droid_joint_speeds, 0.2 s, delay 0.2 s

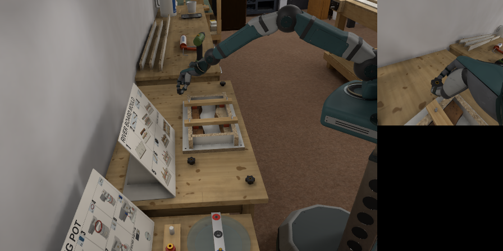R joints -18 57 68 8 44, 785 277 97, 13 48 -87, 97 -26 0, 13, tips 15 29 124, 15 68 125, 6 45 63. Torso joints 714. Base. Camera -183 1160 732, 61 -58 -54, -72 -69 -7

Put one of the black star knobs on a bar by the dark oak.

[-0.02, -0.25, 0.56, -0.32, -0.01, 1.00, 0.000, 0.000, 0.000, 0.000, 0.000, 0.000, 0.000, 0.000, 0.000, 0.000, 0.000, 0.000, 0.00]
